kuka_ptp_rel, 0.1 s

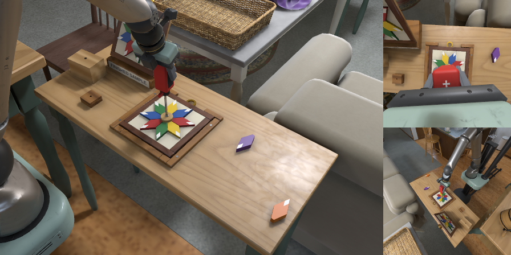R joints 30 19 32 119 -17 25 4, 538 -7 195, 34 5 -94, 15 -99 0, 42. Torso joints 525. Base. Camera -35 -566 809, 54 44 -72, 63 -78 0

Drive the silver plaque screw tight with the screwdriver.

PTP_REL {A1 1.34, A2 0.16, A3 1.35, A4 -0.28, A5 0.70, A6 0.39, A7 -2.51}
GRIP(31.5)
